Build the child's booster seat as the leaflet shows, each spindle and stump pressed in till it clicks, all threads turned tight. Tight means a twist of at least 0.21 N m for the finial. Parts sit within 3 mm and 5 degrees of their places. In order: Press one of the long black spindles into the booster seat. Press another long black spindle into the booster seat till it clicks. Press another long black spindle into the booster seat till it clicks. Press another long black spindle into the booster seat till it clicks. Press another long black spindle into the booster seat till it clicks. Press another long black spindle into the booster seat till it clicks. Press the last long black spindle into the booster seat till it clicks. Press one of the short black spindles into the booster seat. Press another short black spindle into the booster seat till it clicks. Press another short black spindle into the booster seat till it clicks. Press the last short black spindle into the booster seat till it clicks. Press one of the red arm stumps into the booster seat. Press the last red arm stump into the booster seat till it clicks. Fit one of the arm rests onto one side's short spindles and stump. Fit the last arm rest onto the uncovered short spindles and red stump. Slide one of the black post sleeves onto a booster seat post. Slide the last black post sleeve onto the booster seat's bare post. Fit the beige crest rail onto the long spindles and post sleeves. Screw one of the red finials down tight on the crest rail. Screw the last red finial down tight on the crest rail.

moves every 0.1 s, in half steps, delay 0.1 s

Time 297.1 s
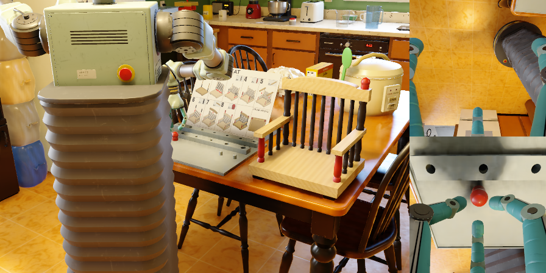C521 R457663692501600500541500409035t500475647i522513646m478513646e505588642 L363564685500600500600500497142t500582647i571459647m429459647e315518635

hold
hold
hold
R506496498
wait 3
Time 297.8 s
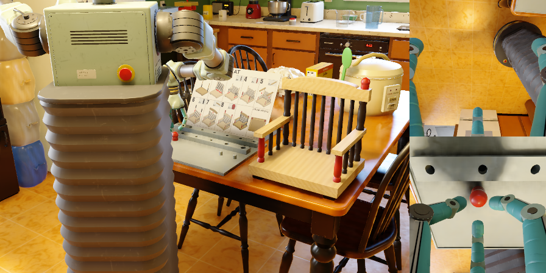C521 R458663692501600500541500409035t500475647i522513646m478513646e506588642 L363564685500600500600500497142t500582647i571459647m429459647e315518635

R502510499
R503522497
R502534496
R502538496
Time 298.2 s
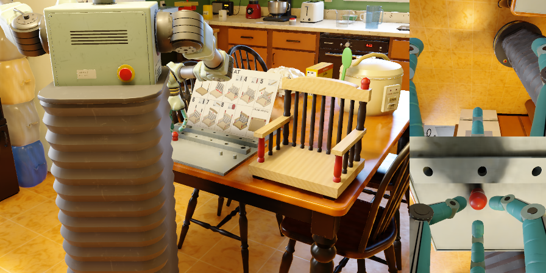C521 R458665692500600500541500409035t500475647i522513646m478513646e505589642 L363564685500600500600500497142t500582647i571459647m429459647e315518635

R500538497
R500536497t500504500i497499500m503498500
R502528499t500505500i497498500m504498500
R502518499t500505500i497498500m504498500
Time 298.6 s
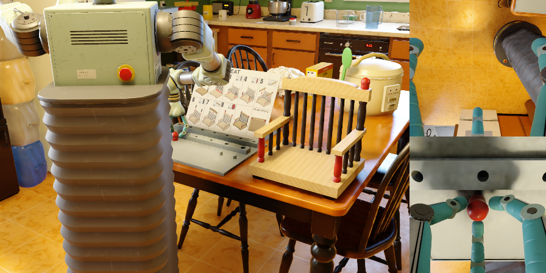C521 R458672692500600500541500409032t500477647i521512646m479512646e503592640 L363564685500600500600500497142t500582647i571459647m429459647e315518635

Rt500505500i497498500m504498500
R500502497i497498500m504498500
Ri496498500m503498500
Rt500504498i496498498m505497498
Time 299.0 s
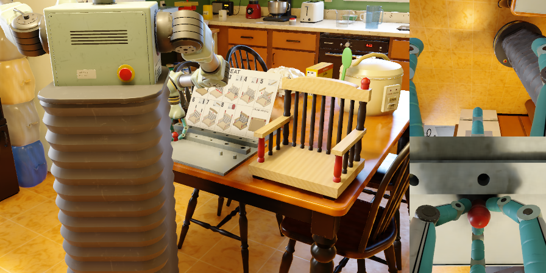C521 R458674692500600500541500409024t500482647i518511646m483510647e501594640 L363564685500600500600500497142t500582647i571459647m429459647e315518635

Rt500512494i486492492m515491492
R502494496t500518490i479488487m521488486
R505476496500496500500t500515493i482490490m518489489
R510450494500490500500t500513494i484490491m517490490
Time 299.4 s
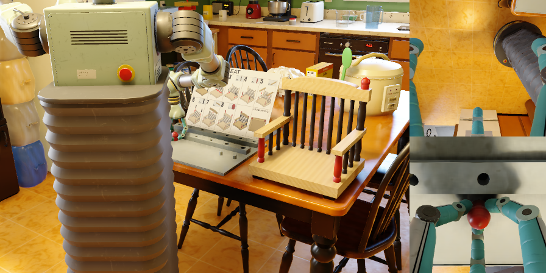C521 R458674692500600500541500409020t500484646i516510645m485509646e501594640 L363564685500600500600500497142t500582647i571459647m429459647e315518635

R532420486501478502500t500514493i483490490m518490489
R562400474500468500500
R590392464498458501500
R609390455498454501500
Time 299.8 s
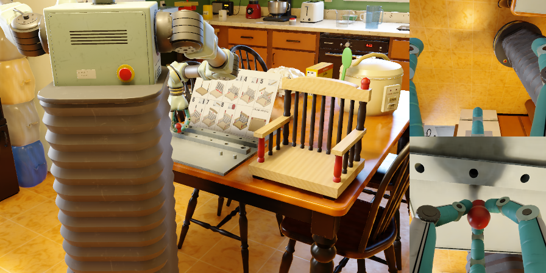C521 R464662690500600501552501415020t500484646i516510645m485509646e510588640 L363564686500600500600500497142t500582647i571459647m429459647e315518635

R618396450498450501500
R624398448500450500500e616426452
R625402447499450498500i484490491m517490490e610428441
R627404446497450500500
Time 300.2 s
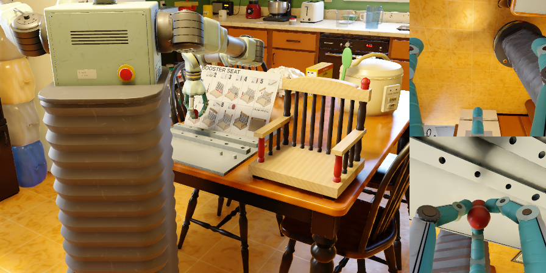C521 R483645682500600501574501432020t500484646i516510645m485509646e531575635 L363564685500600500600500497142t500582647i571459647m429459647e315518635

R627406446497450500500
R627408446498450501500
R625408447500450500500
R625408447500450500500
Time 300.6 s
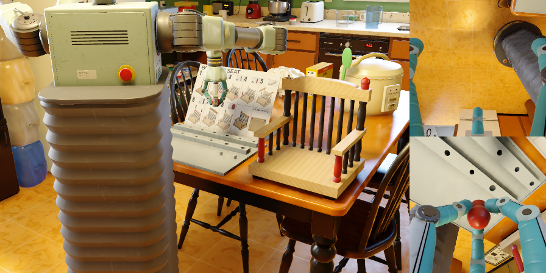C521 R506628673499600501591501459020t500484646i517510645m485509646e552560618 L364564685500600500600500497142t500582647i571459647m429459647e315518635

R625408447499450498500
R625406447499450498500
R625406447499448498500
R625406447499448498500
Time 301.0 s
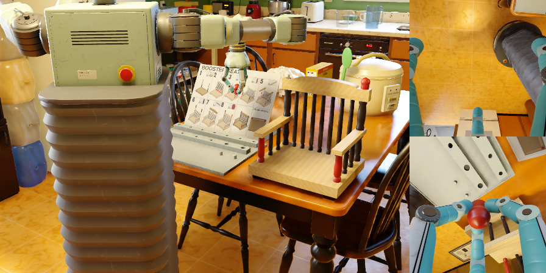C521 R525615665500600501599500483020t500484646i517510645m485509646e560552606 L364564685500600500600500497142t500582647i571459647m429459647e315518635

R625408447497448500500
R625410447500450500500
R628414447500450500500
R625422447500452500500
